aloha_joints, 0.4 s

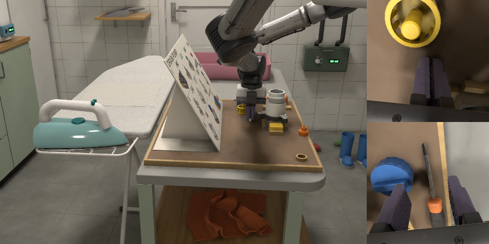R joints 55 28 -85 58 -111 65 -10, 582 -244 82, 0 0 -100, 70 -72 0, 50. L joints 47 -10 -91 48 52 -68 20, 448 -117 35, 0 1 -100, -72 -70 0, 2. Torso joints 600. Base. Camera -378 854 523, 72 -59 -38, -64 -77 -1
[0.819, -0.171, -1.593, 0.833, 0.914, -1.189, 0.349, 0.03, 0.965, 0.486, -1.475, 1.020, -1.941, 1.134, -0.182, 0.53, 0.600, 0.000, 0.000, 0.000]

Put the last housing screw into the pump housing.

[0.811, 0.045, -1.578, 1.169, 0.864, -1.270, 0.672, 0.00, 0.964, 0.486, -1.475, 1.020, -1.942, 1.134, -0.182, 0.53, 0.600, 0.000, 0.000, 0.000]
